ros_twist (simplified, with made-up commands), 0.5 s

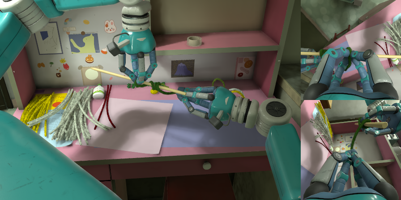R 510 33 214, -27 96 5, 75 18 64, 0, tips 0 -4 123, 5 0 127, 0 10 129, -6 0 128. L 440 116 260, -1 0 -100, -84 54 1, 1, tips 0 5 120, 9 0 120, 0 -9 120, -11 0 121. Camera -1 -329 582, 63 58 -52, 67 -74 -2

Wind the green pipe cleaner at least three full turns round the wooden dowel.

right_twist: {linear: {x: -0.012, y: -0.006, z: 0.092}, angular: {x: -0.29, y: -0.08, z: 0.08}}
right_gripper: {position: 0.000}
right_thumb: {thumb_x: 0.000, thumb_y: 0.000, thumb_z: 0.000}
right_index: {index_x: 0.000, index_y: 0.000, index_z: 0.000}
right_middle: {middle_x: 0.000, middle_y: 0.000, middle_z: 0.000}
right_ring: {ring_x: 0.000, ring_y: 0.000, ring_z: 0.000}
left_twist: {linear: {x: 0.009, y: 0.003, z: -0.074}, angular: {x: 0.00, y: 0.00, z: 0.00}}
left_gripper: {position: 0.000}
left_thumb: {thumb_x: 0.000, thumb_y: 0.000, thumb_z: 0.000}
left_index: {index_x: 0.000, index_y: 0.000, index_z: 0.000}
left_middle: {middle_x: 0.000, middle_y: 0.000, middle_z: 0.000}
left_ring: {ring_x: 0.000, ring_y: 0.000, ring_z: 0.000}
